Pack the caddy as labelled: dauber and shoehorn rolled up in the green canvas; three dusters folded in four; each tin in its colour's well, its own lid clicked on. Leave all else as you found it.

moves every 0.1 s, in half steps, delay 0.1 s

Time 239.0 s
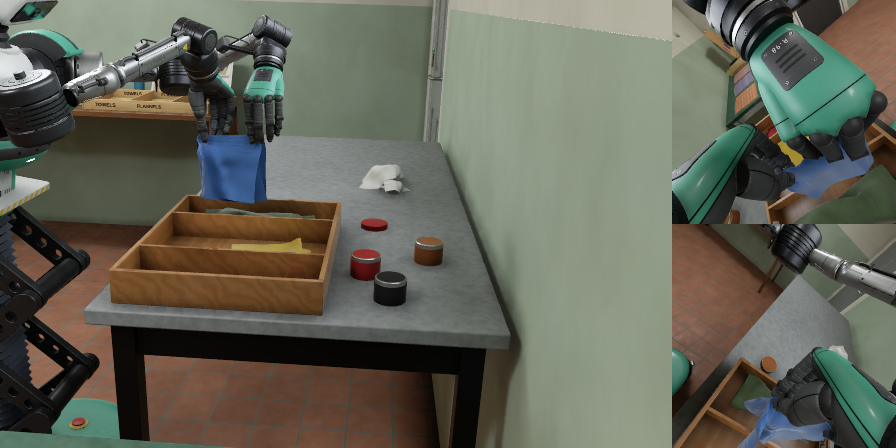C519 R437571582499600499507501600000t514539624i523550626m503549625r487547622l472549609e392545490 L463571580500600501507499600000t515460624i521447626m504450625r487454622l472451610e408549653

B493452500
B493454500
B494457500
B494460500
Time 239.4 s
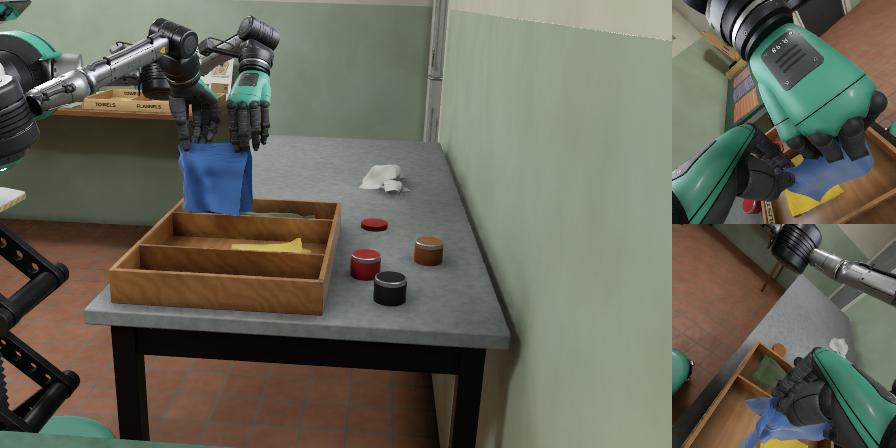C519 R433571562499600499507501600000t514539624i523550626m503549625r487547622l472549609e388545471 L459571560500600501507499600000t515460624i521447626m504450625r487454622l472451610e403549633

B495463500
B495465500
B496468500
B496472500
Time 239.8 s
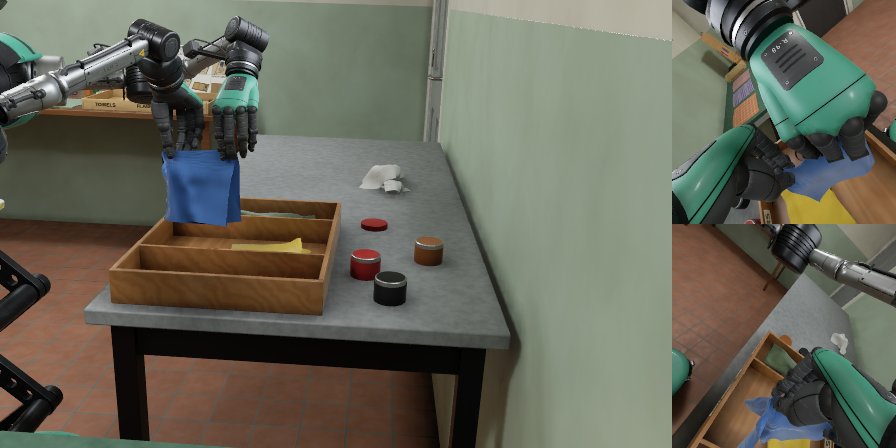C519 R430571546499600499507502600000t514539624i523550626m503549625r487547622l472549609e385545456 L455571545500600501507499600000t515460624i521447626m504450625r487454622l472451610e400549618

B496475500
B497478500
B498482501
B498486500
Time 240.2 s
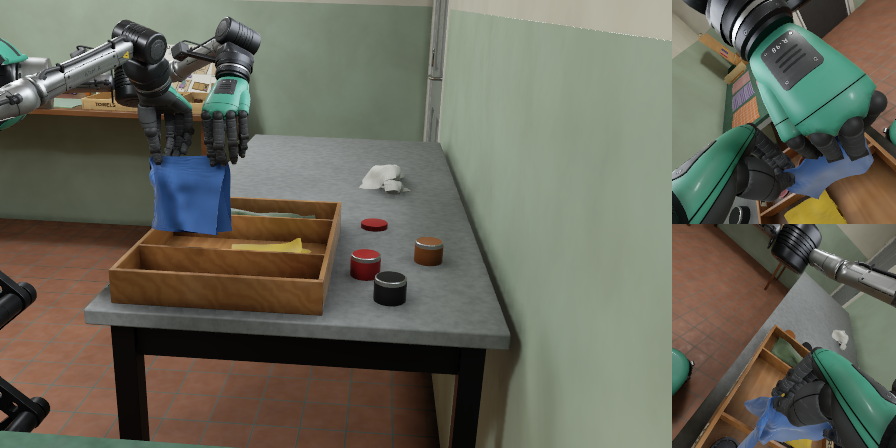C519 R428571535500600499507501600000t514539624i523550626m503549625r487547622l472549609e383545447 L453571534500600502507498600000t515460624i521447626m504450625r487454622l472451610e398549609

B498489500
B499492500
B499495500
hold
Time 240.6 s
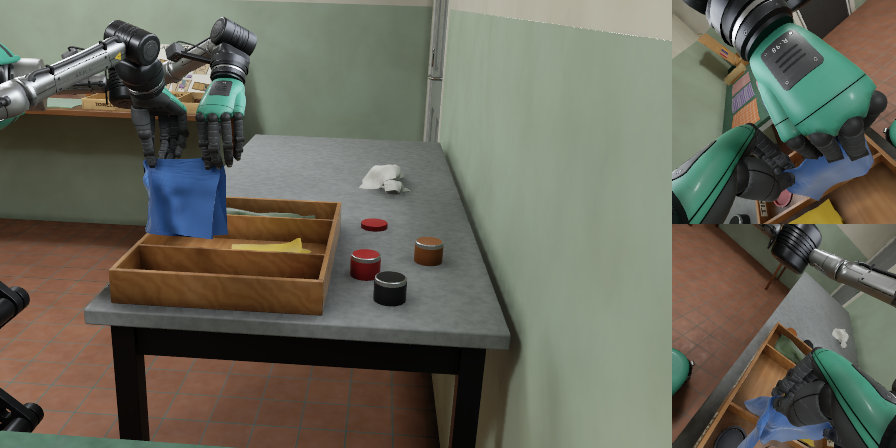C519 R427571532500600499507501600000t514539624i523550626m503549625r487547622l472549609e382545443 L452571530500600501507499600000t515460624i521447626m504450625r487454622l472451610e398549605

hold
hold
L500500500
hold
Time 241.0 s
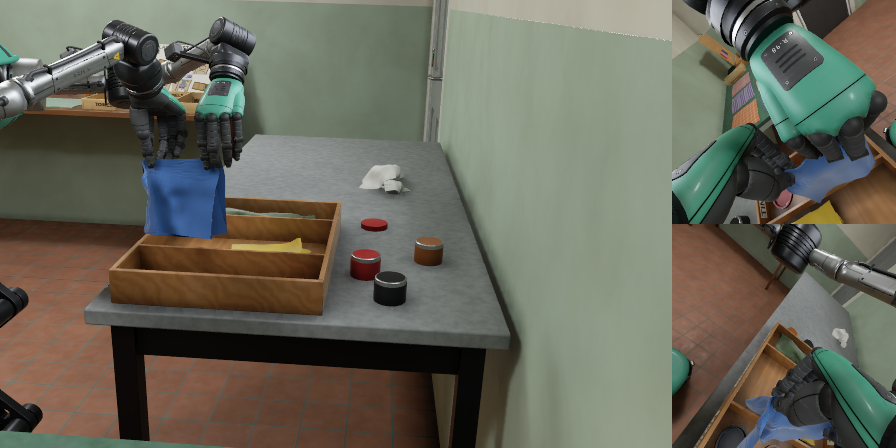C519 R427571532499600498507502600000t514539624i523550626m503549625r487547622l472549609e382545443 L452571530500600501507499600000t515460624i521447626m504450625r487454622l472451610e398549605

hold
hold
hold
R500498500
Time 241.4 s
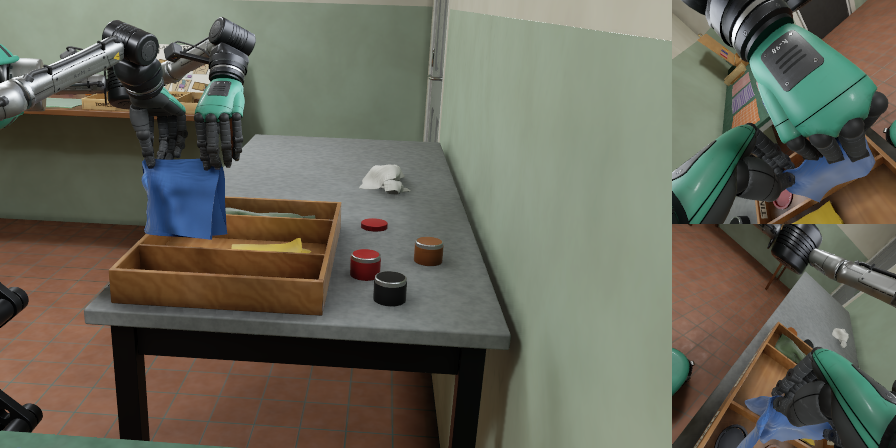C519 R427572532500600498507502600000t514539624i523550626m503549625r487547622l472549609e382545443 L452571530500600501507499600000t515460624i521447626m504450625r487454622l472451610e398549605

hold
hold
hold
hold
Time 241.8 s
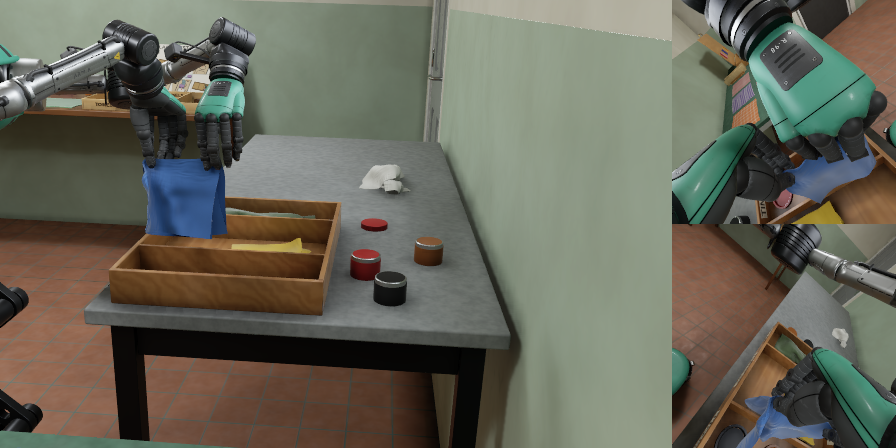C519 R427571532500600498507502600000t514539624i523550626m503549625r487547622l472549609e382545443 L452571530500600501507499600000t515460624i521447626m504450625r487454622l472451610e398549605

hold
hold
hold
hold
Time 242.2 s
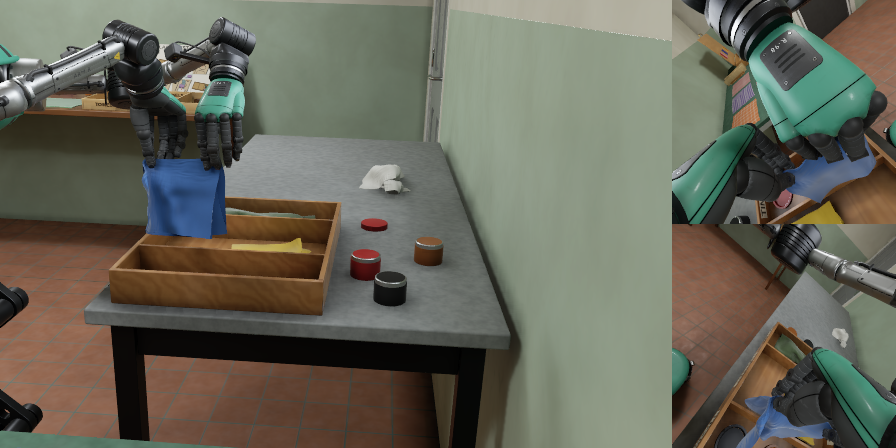C519 R427571532500600498507502600000t514539624i523550626m503549625r487547622l472549609e382545443 L452571530500600501507499600000t515460624i521447626m504450625r487454622l472451610e398549605

hold
hold
hold
hold
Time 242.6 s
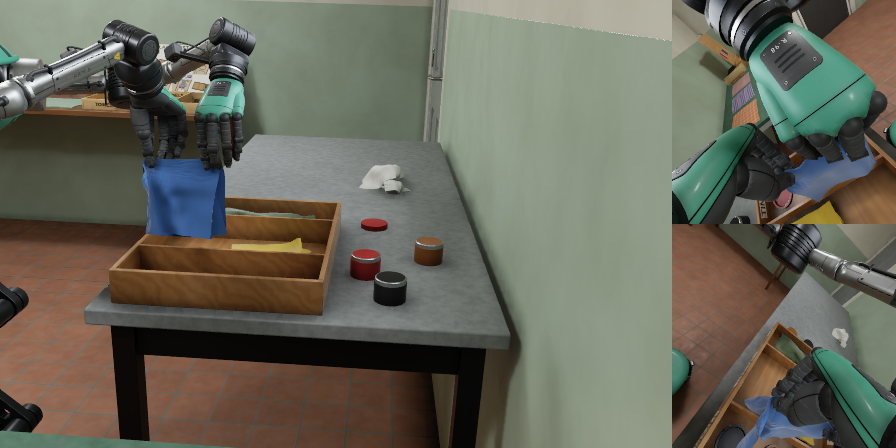C519 R427571532500600498507502600000t514539624i523550626m503549625r487547622l472549609e382545443 L452571530500600501507499600000t515460624i521447626m504450625r487454622l472451610e398549605

hold
hold
hold
R495506493 L498504494
R494512487 L495510486
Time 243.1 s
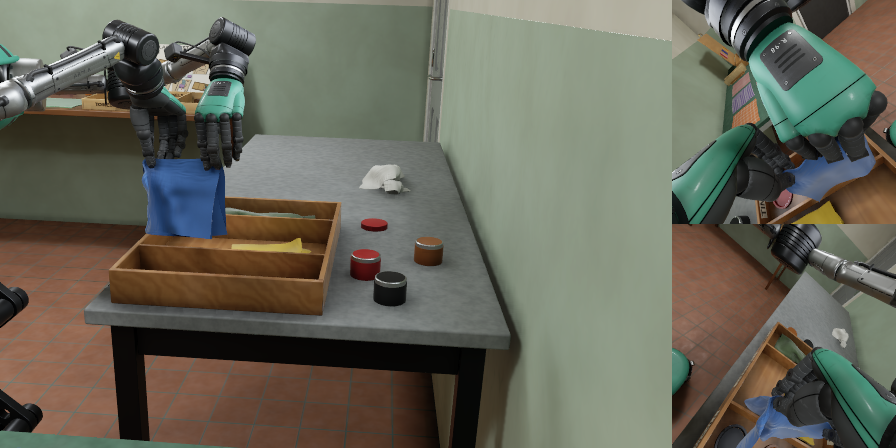C519 R427571532500600498507502600000t514539624i523550626m503549625r487547622l472549609e382545442 L452571530500600501507499600000t515460624i521447626m504450625r487454622l472451610e398549605

R491522480500502500500 L491520477500502500500
R490528475 L490530473
R493536483 L492538481
R497538495500502500500 L495538493
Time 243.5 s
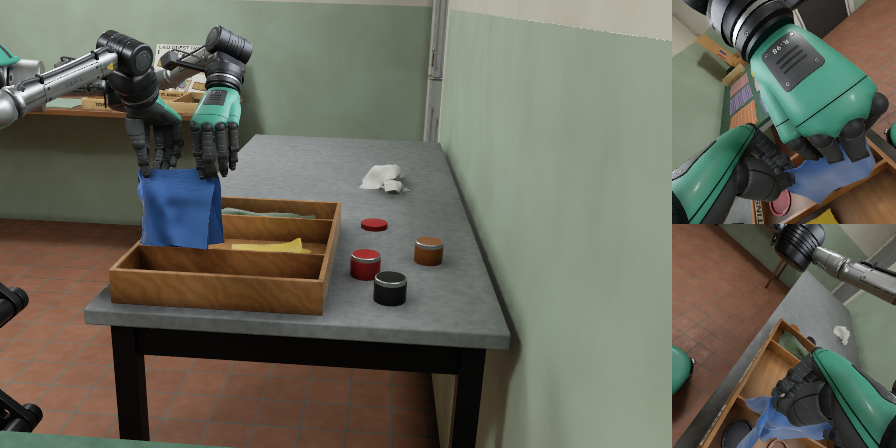C519 R425577527500600498508502600000t514539624i523550626m503549625r487547622l472549609e379548438 L451576525500600501508499600000t515460624i521447626m504450625r487454622l472451610e398552604

R498538511502502499500 L501538512
R500532524 L503532525
R503522535503500500500 L503522535503500500500
R503512542503500500500 L503510542504500499500
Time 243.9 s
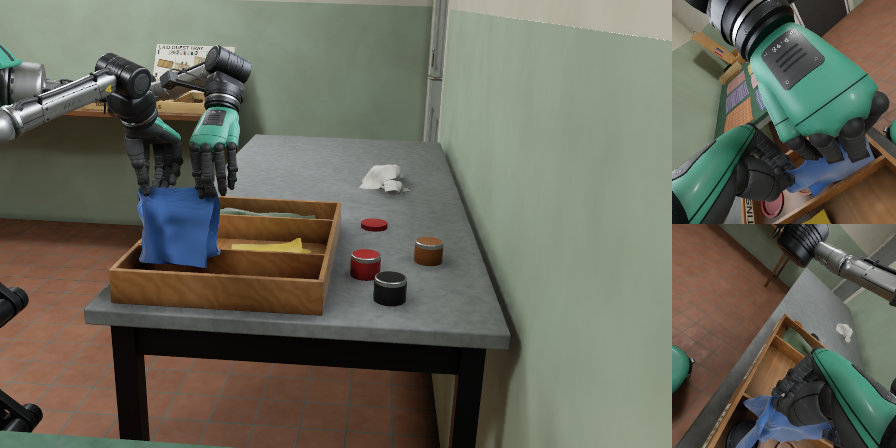C519 R425584530500600499509501600000t514539624i523550626m503549625r487547622l472549609e380552440 L451584528500600501508499600000t515460624i521447626m504450625r487454622l472451610e397556607

R502508545504500499500e516498526 L504508544504500499500
R501508543504500499500 L502508545504500499500
R503510542504500499500 L503512542504500499500
R503516542504500499500 L503516539504502499500e493500522
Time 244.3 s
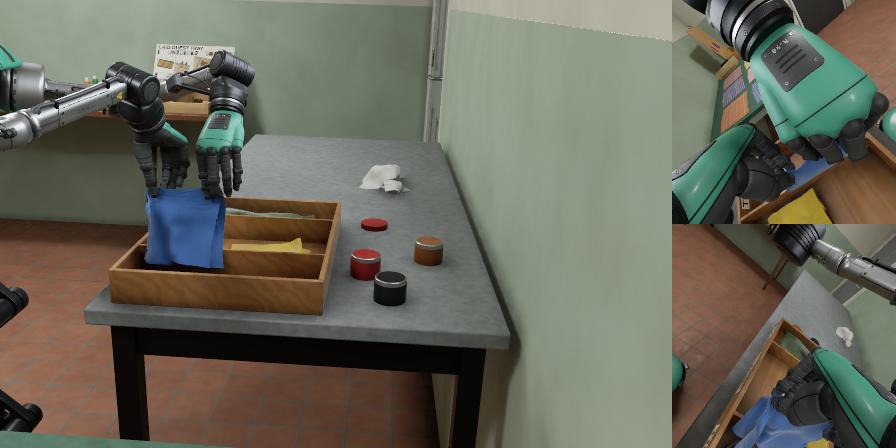C519 R426586540500600502509498600000t514539624i523550626m503549625r487547622l472549609e383552445 L451586537501600505508495600000t515460624i521447626m504450625r487454622l472451610e395557613

R502518540506500498500 L504518541504500499500e493502522
R502520538 L503520539504500499500e492502523
R502522538504500499500 L502522538504500499500
R502524538506500501500 L502524538506500501500
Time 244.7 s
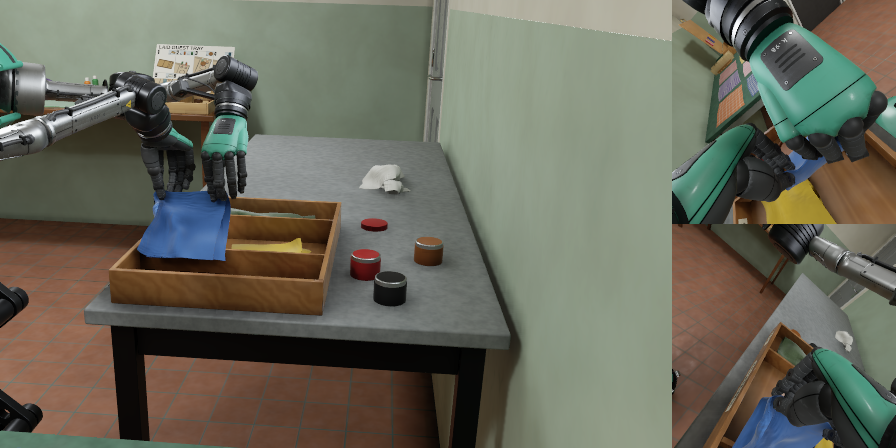C519 R427591548501600505508495600000t514539624i523550626m503549625r487547622l472549609e386555451 L452590546501600508509492599000t515460624i521447626m504450625r487454622l472451610e393557618

R503526535507500500500 L503526535506500501500
R503528535506500498500 L504528534504500499500
R503530532504502499500 L503530532506500498500
R500530532504502499500 L502530530
